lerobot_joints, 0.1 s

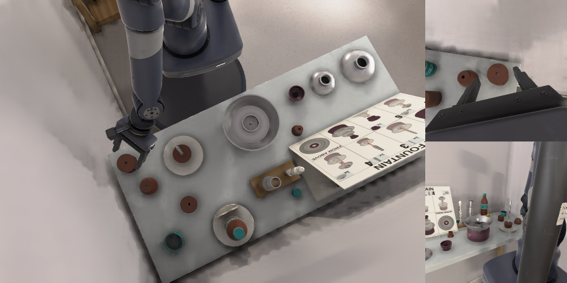R joints 32 29 121 57 -18 142, 395 -276 934, 39 -55 -74, -82 -58 0, 76. Torso joints 520. Camera 567 -68 1871, -15 5 -99, 30 95 0
{"j1.pos": 31.7, "j2.pos": 29.4, "j3.pos": 121.0, "j4.pos": 57.1, "j5.pos": -18.1, "j6.pos": 141.9, "grip.pos": 69, "t1.pos": 519.8}

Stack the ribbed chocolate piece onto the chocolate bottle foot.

{"j1.pos": 31.8, "j2.pos": 30.5, "j3.pos": 120.7, "j4.pos": 54.9, "j5.pos": -18.5, "j6.pos": 144.1, "grip.pos": 69, "t1.pos": 519.7}
